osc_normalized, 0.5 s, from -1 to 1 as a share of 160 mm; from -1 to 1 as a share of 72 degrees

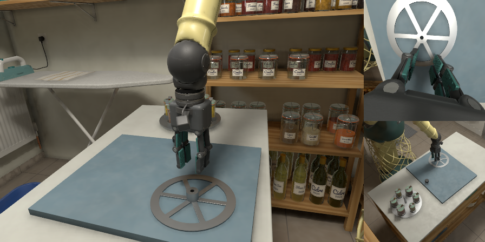R 635 -57 94, 0 -1 -100, 89 -46 0, 38. Base. Camera 614 481 410, 7 -93 -37, -100 -6 -6

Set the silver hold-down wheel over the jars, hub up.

[0.014, 0.284, -0.102, 0.005, -0.001, -0.014, 0.33, 0.000, 0.000, 0.000]
